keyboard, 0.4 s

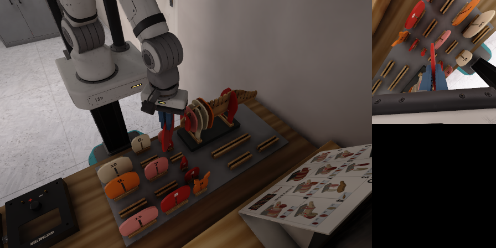R -45 449 399, -1 100 0, -97 -1 23, 5. Base. Camera 1495, 2 74 67, 100 -3 0

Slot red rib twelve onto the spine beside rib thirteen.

> d56 r27 w67 q16 x5
